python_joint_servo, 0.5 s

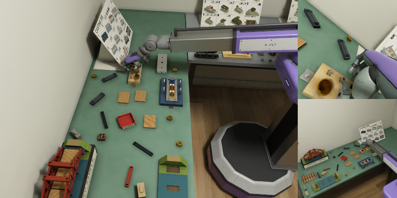R joints 9 78 272 3 -41 -5, 888 -115 41, 0 0 -100, 99 -10 0, 7, tips 18 29 104, 18 66 105, 7 36 86, -9 32 78, -18 32 70. Torso joints 702. Base. Camera 746 916 975, 2 -66 -75, -100 -6 2
arm.servo_j([0.161, 1.358, 0.272, 0.050, -0.715, -0.084])
arm.gripper.move(0.007)
arm.move_thumb(0.018, 0.029, 0.104)
arm.move_index(0.018, 0.066, 0.105)
arm.move_middle(0.007, 0.036, 0.086)
arm.move_ring(-0.009, 0.032, 0.078)
arm.move_little(-0.018, 0.032, 0.070)
torso.move(0.702)
base.move(0.000, 0.000, 0.000)

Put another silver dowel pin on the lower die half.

arm.servo_j([0.161, 1.334, 0.274, 0.051, -0.691, -0.084])
arm.move_index(0.017, 0.066, 0.105)
arm.move_ring(-0.009, 0.032, 0.077)
